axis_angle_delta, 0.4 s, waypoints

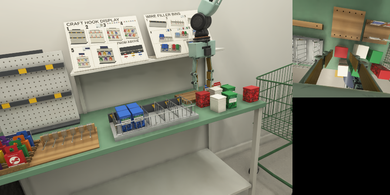R 671 391 132, 0 0 -100, 0 -100 0, 76. Base. Camera -180 981 425, 91 -26 -32, -31 -94 -12

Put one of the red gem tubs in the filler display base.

position: 0.1 0.1 -1.2; rotation: 0.68 -0.72 -0.14 0.1
base: 0.0 0.0 0.0
